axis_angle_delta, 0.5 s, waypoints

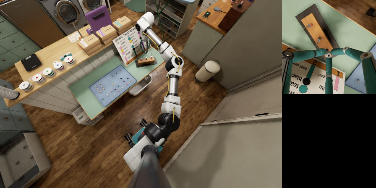R 650 -562 203, 0 1 -100, -2 100 1, 11, tips 0 -13 199, 10 6 199, -10 6 200. Base. Camera 130 -47 951, 27 -23 -93, -66 -75 0

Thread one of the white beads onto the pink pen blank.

position: -1.0 -8.2 0.1; rotation: -0.97 -0.25 -0.07 0.5; gripper: 0.0; thumb: 0.0 0.4 -0.1; index: -0.8 -0.3 -0.3; middle: 0.8 -0.4 -0.3
base: 0.0 0.0 0.0
